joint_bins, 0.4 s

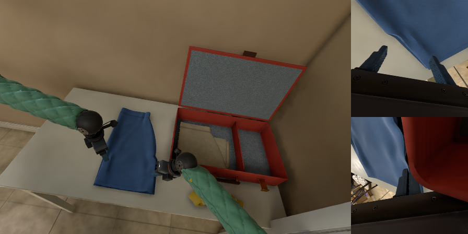R joints 67 65 -82 119 -77 61 -151, 622 -219 36, -10 56 -82, 24 -79 -57, 2. L joints 97 36 -105 121 89 -78 45, 618 41 102, 0 -1 -100, -64 -76 1, 90. Torso joints 606. Base. Camera 357 -304 799, 64 10 -76, 30 -95 12

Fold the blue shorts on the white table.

128 129 128 127 129 129 127 0 130 125 127 116 132 129 63 208 125 128 128 128
